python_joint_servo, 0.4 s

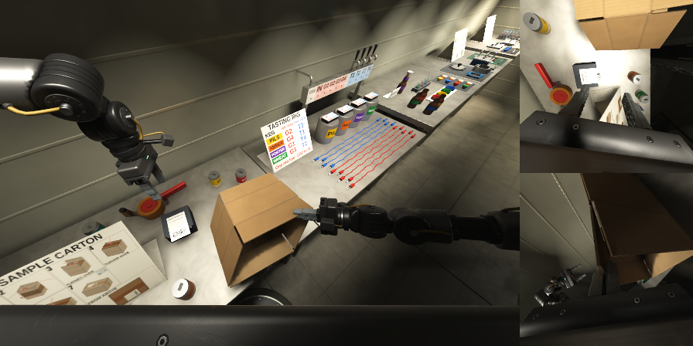R joints 60 61 -108 127 6 -1 -21, 394 -125 258, 28 90 -33, -40 -21 -89, 3. L joints 119 47 -116 124 -72 21 88, 419 295 372, -10 -9 -99, -97 -21 12, 59. Torso joints 874. Base. Head 0 50. Camera 127 0 786, 64 0 -77, 0 -100 0
right.servo_j([1.052, 1.061, -1.894, 2.211, 0.109, -0.009, -0.363])
right.gripper.move(0.003)
left.servo_j([2.078, 0.826, -2.028, 2.171, -1.256, 0.359, 1.530])
left.gripper.move(0.059)
torso.move(0.874)
base.move(0.000, 0.000, 0.000)
head.move(0.001, 0.873)

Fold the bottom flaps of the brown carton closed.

right.servo_j([1.450, 1.017, -1.856, 2.183, -0.315, 0.027, 0.263])
right.gripper.move(0.000)
left.servo_j([2.077, 0.827, -2.028, 2.172, -1.255, 0.357, 1.530])
head.move(-0.001, 0.873)
